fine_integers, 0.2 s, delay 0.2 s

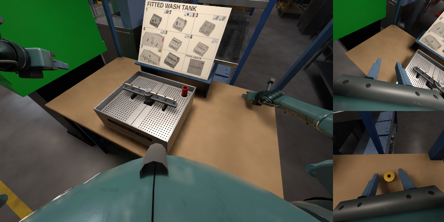R 620 -547 16, 74 -20 -64, -25 -97 1, 54. L 514 337 309, 78 2 -63, 1 -100 -1, 40. Base. Head -4 50. Camera 106 -6 531, 64 -5 -77, -7 -100 0
61990,-54666,1631,27266,-3439,12691,5407,51420,33676,30877,-28224,-130,-13410,3964,0,0,0,-707,8714

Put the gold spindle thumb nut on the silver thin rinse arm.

61936,-54683,1681,27210,-3550,12679,1607,51404,33683,30885,-28223,-130,-13414,3964,10,19,-2,-717,8687
